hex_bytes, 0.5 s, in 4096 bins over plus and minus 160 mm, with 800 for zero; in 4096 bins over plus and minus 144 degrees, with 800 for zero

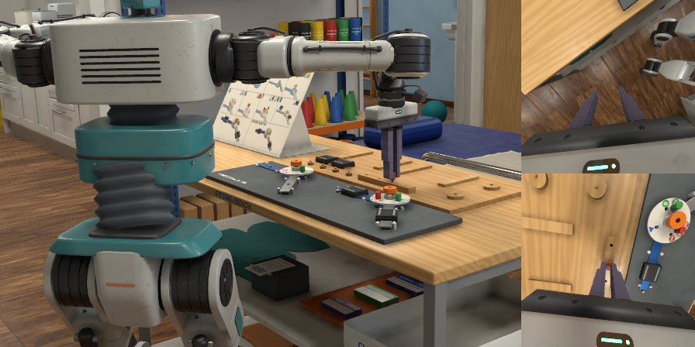R 297 473 1858, 0 100 0, -84 0 -55, 11. L -401 361 2122, 0 100 0, 15 0 -99, 50. Base. Camera 522, -1 24 97, 100 4 0

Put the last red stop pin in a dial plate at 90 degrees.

6878CF5A87FC80279BFF68008008008008008009B5800800800
